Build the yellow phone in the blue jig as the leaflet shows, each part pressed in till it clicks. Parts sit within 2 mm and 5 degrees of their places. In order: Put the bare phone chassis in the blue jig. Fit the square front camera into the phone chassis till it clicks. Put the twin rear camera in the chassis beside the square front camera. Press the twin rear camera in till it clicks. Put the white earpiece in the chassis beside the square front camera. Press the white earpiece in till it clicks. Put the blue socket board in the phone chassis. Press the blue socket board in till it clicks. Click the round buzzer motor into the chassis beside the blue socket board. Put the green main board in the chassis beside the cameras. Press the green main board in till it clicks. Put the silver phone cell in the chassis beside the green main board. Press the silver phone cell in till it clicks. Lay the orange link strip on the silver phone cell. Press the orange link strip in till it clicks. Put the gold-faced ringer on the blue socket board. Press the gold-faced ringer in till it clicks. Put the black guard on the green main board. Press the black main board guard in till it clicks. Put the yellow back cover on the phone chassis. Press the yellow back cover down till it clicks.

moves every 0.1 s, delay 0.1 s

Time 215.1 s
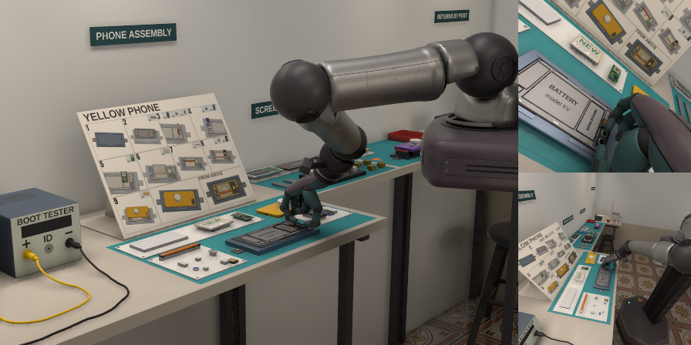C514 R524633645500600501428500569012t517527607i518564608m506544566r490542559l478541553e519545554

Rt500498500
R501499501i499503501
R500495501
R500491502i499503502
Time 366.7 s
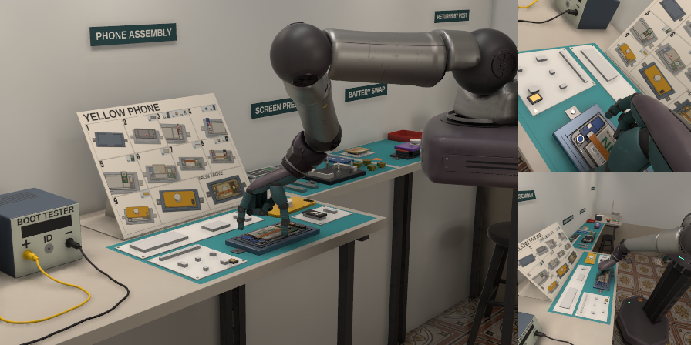C514 R504627627495599490404498529056t515499625i515595625m506544574r490540566l479539559e519531554

R506499506503467500500
R506499506503467500500
R506499506503467501500e496524522
R507500506503467500500
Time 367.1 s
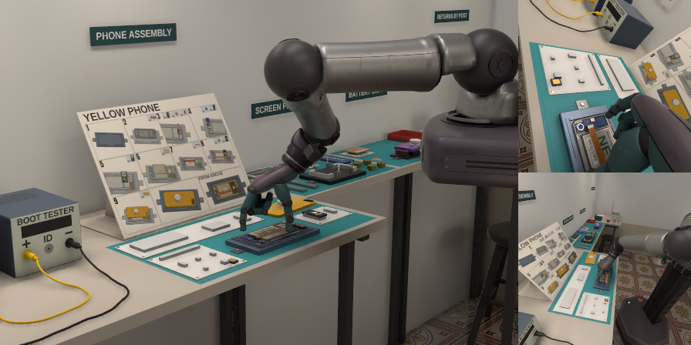C514 R505626629498600493400497494056t515499625i515595625m506544574r490540566l479539559e516538561

R506500506503467500500
R506500506503467500500
R506500506503467500500e498512519
R506501505503467501500e498507521
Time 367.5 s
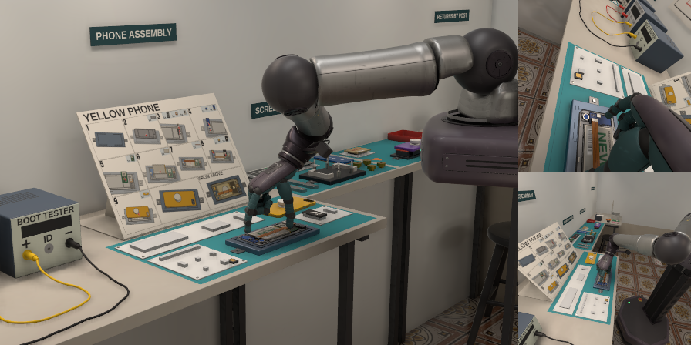C514 R506626630500600495407498463056t515499625i515595625m506544574r490540566l479539559e516545567

R506502505503469501500e498505516
R504501504502477501500e499505511
hold
hold
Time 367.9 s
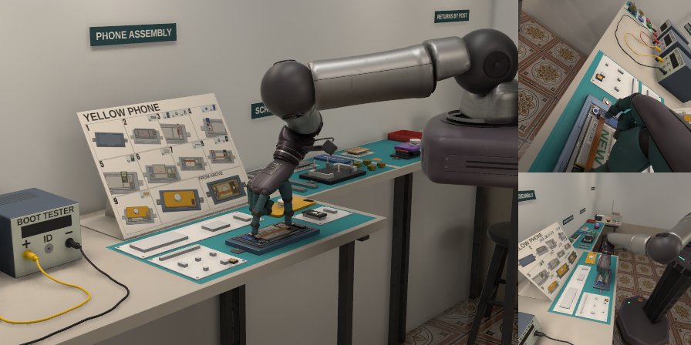C514 R508627632500600499428500431056t515499625i515595625m506544574r490540566l479539559e515547573

hold
hold
R502501499500500500500
R502502499500499500500
R502503499
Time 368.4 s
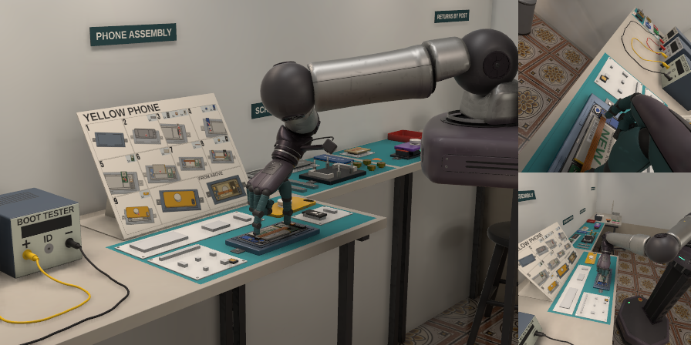C514 R508627632500600500431500428056t515499625i515595625m506544574r490540566l479539559e515548573

R501503499
R501503500
R501502500
hold
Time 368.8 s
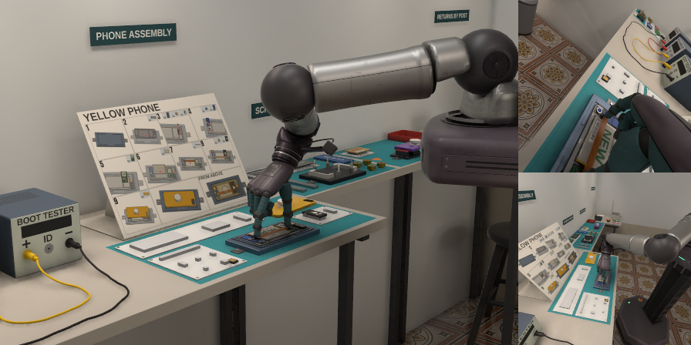C514 R508628632500600500432500427056t515498625i515595625m506544574r490540566l479539559e515548573

hold
R501501500500501500500
Ri499500500
Rt500501500
hold
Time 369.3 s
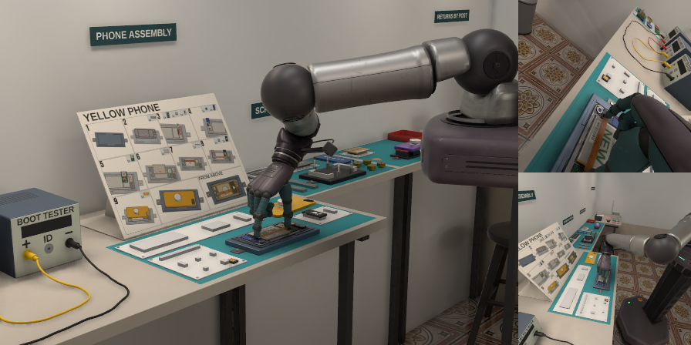C514 R508628632500600500431500428056t515498624i515595625m506544574r490540566l479539559e515548573

hold
hold
hold
Rt501501500
hold
Ri501499501
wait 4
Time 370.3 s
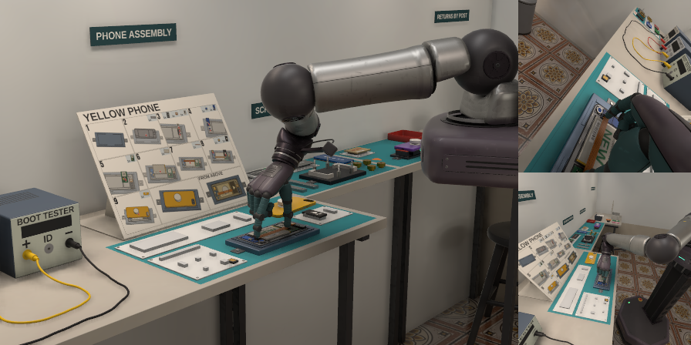C514 R508628632500600500431500428056t515499624i515595626m506544574r490540566l479539559e515548573

R501502500
R501504500i500499500
R501505501
R502507501
R502510501
R502512500
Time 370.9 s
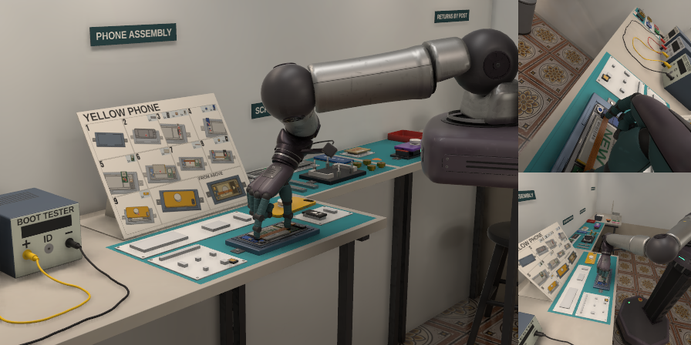C514 R508629632500600500431500428056t515498624i515595626m506544574r490540566l479539559e515548573

R501515500i500499500
R502516500t500502501
R502516501i501499500
R502516501t501503501
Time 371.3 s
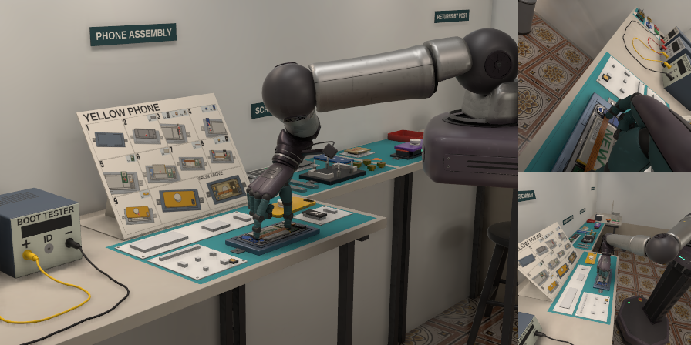C514 R508629632499600500431499428057t515497624i515595625m506544574r490540566l479539559e515548573

Rt501504501
hold
R502515501t501504501
R502508501
R502500501t501505501e500501500
R501493501e500499499
